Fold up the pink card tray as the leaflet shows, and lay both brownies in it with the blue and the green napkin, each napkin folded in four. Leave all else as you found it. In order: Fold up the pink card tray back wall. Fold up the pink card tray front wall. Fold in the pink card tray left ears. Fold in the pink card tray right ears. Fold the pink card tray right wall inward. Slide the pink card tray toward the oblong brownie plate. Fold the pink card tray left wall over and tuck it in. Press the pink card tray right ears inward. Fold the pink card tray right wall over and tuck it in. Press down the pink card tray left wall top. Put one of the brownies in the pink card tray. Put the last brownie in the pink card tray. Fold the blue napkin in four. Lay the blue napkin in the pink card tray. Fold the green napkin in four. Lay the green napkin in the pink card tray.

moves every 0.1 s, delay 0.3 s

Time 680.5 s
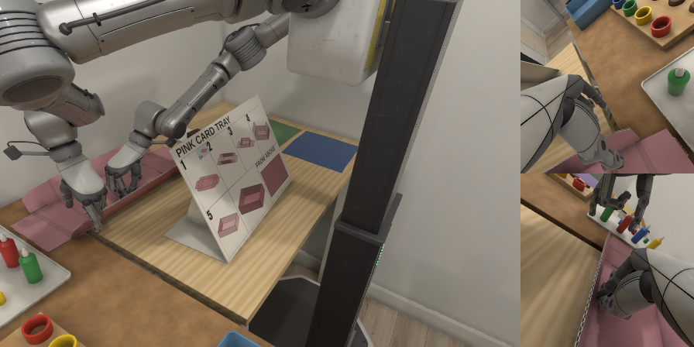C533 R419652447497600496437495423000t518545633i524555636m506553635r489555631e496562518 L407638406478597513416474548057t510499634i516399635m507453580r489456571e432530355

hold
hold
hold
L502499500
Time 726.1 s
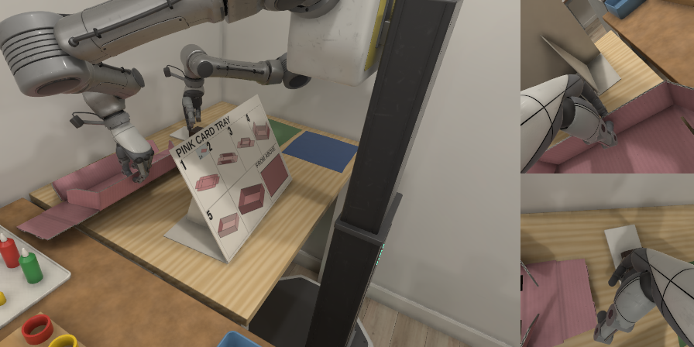C533 R451633521512583445477556580029t514519622i517582624m507547580r489543571e539584548 L426636444491599505413489548000t519456622i519441623m507451568r489454561e423540384

R492498500505483504500e491489510
R493498500505484504500
R493497500504484505500
R493497500504483505500
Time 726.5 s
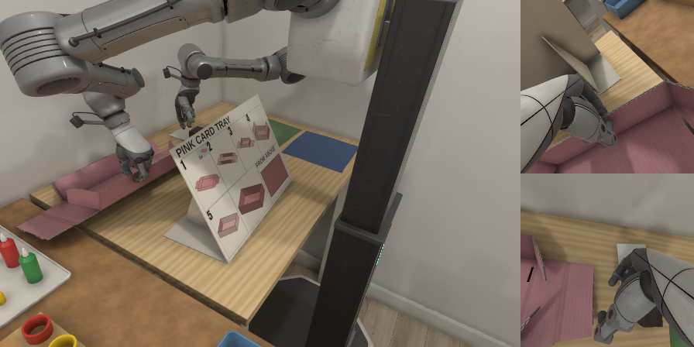C533 R447632521519587454454549574029t514519622i517582624m507547580r489543571e536580552 L426636444491599505413489548000t519456622i519441623m507451568r489454561e423540384

R493497500504483504500
R493498499504484504500
R493498499504484504500
R493497500504483505500
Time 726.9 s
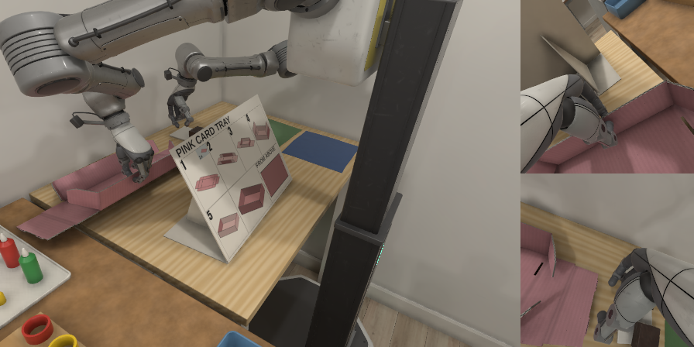C533 R444632522523591466435541564029t514519622i517582624m507547580r489543571e533577555 L426636444491599505413489548000t519456622i519441623m507451568r489454561e423540384

R494497500504483505500
R494497500504484504500
R494498500504485504500e493490507
R496499500503490503500
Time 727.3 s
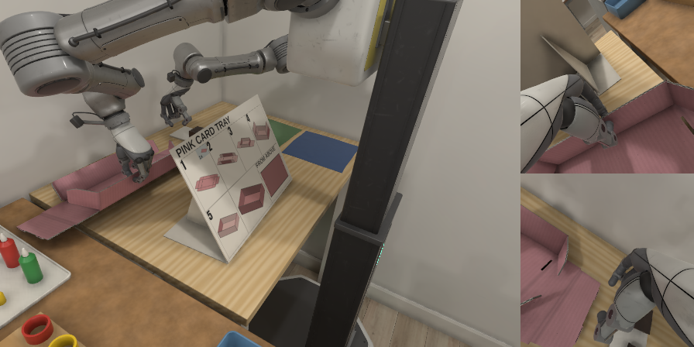C533 R440631522525594478419533548029t514519622i517582624m507547580r489543571e531574557 L426636444491599505413489548000t519456622i519441623m507451568r489454561e423540384

hold
R502499500
hold
R502499500499499500500
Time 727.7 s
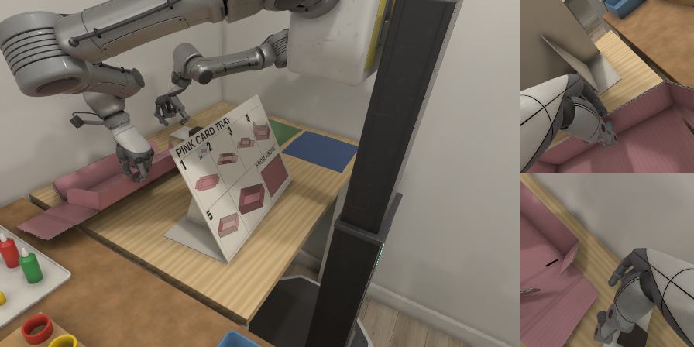C533 R437631522524596489409526532029t514519622i517582624m507547580r489543571e529570560 L426636444491599505413489548000t519456622i519441623m507451568r489454561e423540384

R502499500499494503500
R502500499499488505500
R503500498499484507500
R503499498499484507500
